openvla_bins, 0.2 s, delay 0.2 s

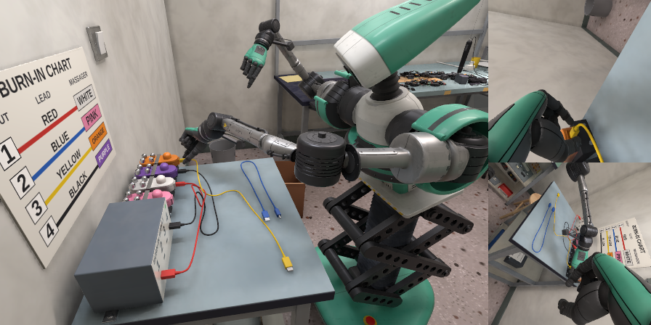R 23 -301 1025, -38 78 49, -11 49 -87, 11, tips 15 28 124, 15 66 126, 7 43 74, -10 40 66, -21 39 59. L -199 -16 923, -63 73 26, 21 48 -85, 11, tips 15 -28 124, 15 -65 126, 7 -44 66, -10 -41 59, -22 -41 53. Base. Camera 489, -4 -87 -49

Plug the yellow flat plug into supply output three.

128 128 128 128 128 128 28 128 128 128 128 128 128 128 128 128 128 128 128 128 128 128 128 128 128 128 128 128 31 128 128 127 128 128 128 127 129 129 128 128 128 128 128 129 128 128 128
